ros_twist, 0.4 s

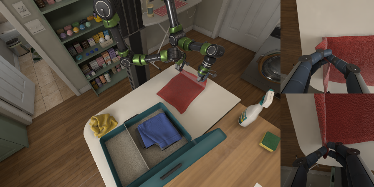R 376 121 97, 0 18 -98, 2 -98 -18, 0, tips 0 -9 145, 12 8 146, -12 8 146. L 572 122 118, 0 17 -99, -5 -98 -17, 0, tips 0 5 144, 12 2 144, -12 -3 146. Base. Camera 872 -543 895, -53 27 -81, 60 79 -13

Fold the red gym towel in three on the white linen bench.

right_twist: {linear: {x: 0.003, y: -0.055, z: -0.043}, angular: {x: 0.24, y: 0.01, z: 0.02}}
right_gripper: {position: 0.000}
right_thumb: {thumb_x: 0.000, thumb_y: 0.000, thumb_z: 0.000}
right_index: {index_x: 0.000, index_y: 0.000, index_z: 0.000}
right_middle: {middle_x: 0.000, middle_y: 0.000, middle_z: 0.000}
left_twist: {linear: {x: 0.002, y: -0.067, z: -0.058}, angular: {x: 0.26, y: 0.00, z: 0.06}}
left_gripper: {position: 0.000}
left_thumb: {thumb_x: 0.000, thumb_y: 0.000, thumb_z: 0.000}
left_index: {index_x: 0.000, index_y: 0.000, index_z: 0.000}
left_middle: {middle_x: 0.000, middle_y: 0.000, middle_z: 0.000}
cmd_vel: {linear: {x: 0.000, y: 0.000}, angular: {z: 0.000}}
